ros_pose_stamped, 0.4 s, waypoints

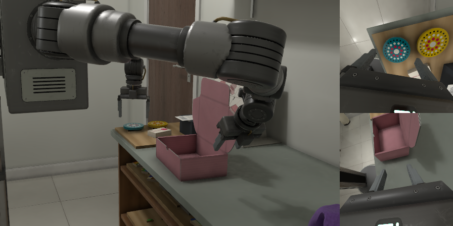R 511 -185 942, 5 71 -71, 100 -7 0, 56. L 470 521 879, -1 0 -100, 90 -43 -1, 107. Camera -58 -1097 1264, 39 90 -22, 92 -39 2
right_pose: {position: {x: 0.5110, y: -0.1847, z: 0.9420}, orientation: {x: -0.675, y: -0.631, z: -0.280, w: 0.261}}
right_gripper: {position: 0.0561}
left_pose: {position: {x: 0.4696, y: 0.5213, z: 0.8794}, orientation: {x: -0.845, y: -0.534, z: 0.003, w: 0.003}}
left_gripper: {position: 0.1068}

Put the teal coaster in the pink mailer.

right_pose: {position: {x: 0.5111, y: -0.1841, z: 0.9421}, orientation: {x: -0.675, y: -0.631, z: -0.279, w: 0.261}}
left_pose: {position: {x: 0.4689, y: 0.5231, z: 0.8366}, orientation: {x: -0.843, y: -0.538, z: 0.001, w: 0.000}}
left_gripper: {position: 0.1038}
